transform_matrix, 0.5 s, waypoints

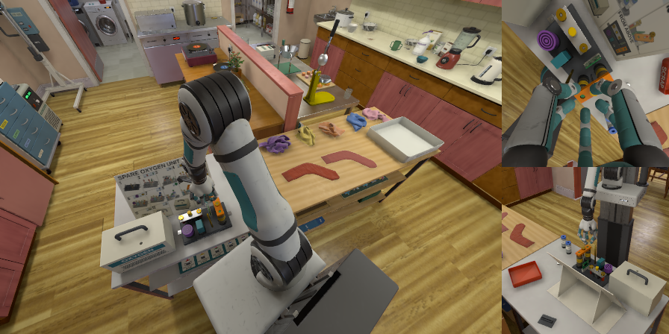R 485 27 247, 0 0 -100, -26 -96 0, 35, tips 0 -26 147, 24 -8 147, 15 21 147, -15 21 146, -25 -8 146. Base. Camera 3 140 1018, 50 -40 -77, -62 -79 0
matrix: 0.965 -0.264 -0.001 0.485 -0.264 -0.965 0.003 0.027 -0.002 -0.003 -1.000 0.247; gripper: 0.035; thumb: 0.000 -0.026 0.147; index: 0.024 -0.008 0.147; middle: 0.015 0.021 0.147; ring: -0.015 0.021 0.146; little: -0.025 -0.008 0.146
base: 0.000 0.000 0.000

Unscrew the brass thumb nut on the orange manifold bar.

matrix: 0.815 -0.580 -0.003 0.475 -0.580 -0.815 -0.004 -0.014 0.000 0.005 -1.000 0.235; gripper: 0.036; index: 0.025 -0.008 0.147
